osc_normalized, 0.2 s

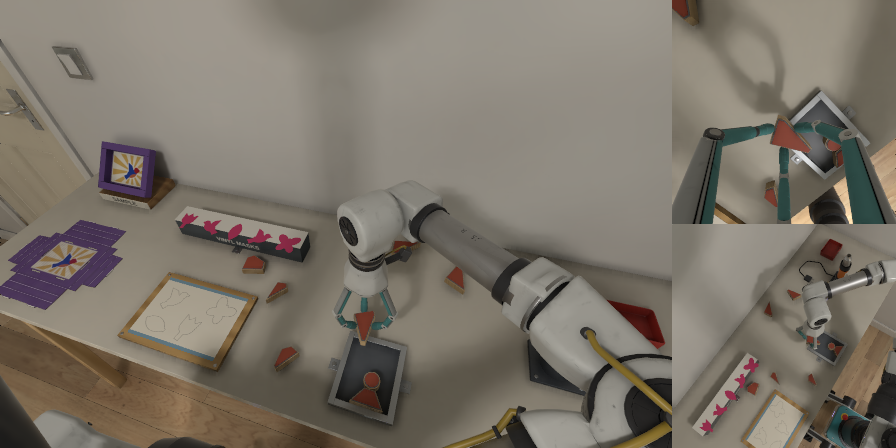R 475 -234 74, 0 0 -100, -98 -21 0, 34, tips 0 -23 199, 21 12 200, -20 12 200. Base. Camera 123 -298 721, 67 22 -71, 27 -96 -4

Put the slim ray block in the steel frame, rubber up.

[-0.084, -0.143, -0.025, 0.000, -0.002, -0.314, 0.78, 0.000, 0.000, 0.000, 0.000, 0.000, 0.000, 0.000, 0.000, 0.000, 0.000, 0.000, 0.000]
